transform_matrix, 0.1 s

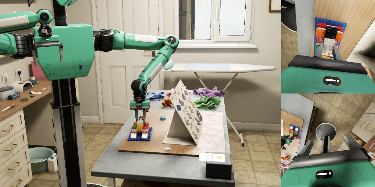R 402 -131 1348, 0 0 -100, 0 -100 0, 110. L 315 364 936, 0 1 -100, 50 86 1, 32. Base. Camera 1979 -308 1604, -89 36 -27, 39 92 -3
right matrix: 1.000 0.000 -0.001 0.402 0.000 -1.000 0.000 -0.131 -0.001 0.000 -1.000 1.348; gripper: 0.110
left matrix: -0.865 0.502 -0.001 0.315 0.502 0.865 0.011 0.364 0.006 0.009 -1.000 0.936; gripper: 0.032
base: 0.000 0.000 0.000

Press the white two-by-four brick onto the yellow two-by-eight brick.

right matrix: 1.000 0.001 -0.001 0.404 0.001 -1.000 0.000 -0.131 -0.001 0.000 -1.000 1.347
left matrix: -0.864 0.503 -0.003 0.315 0.503 0.864 0.006 0.364 0.006 0.004 -1.000 0.923; gripper: 0.021
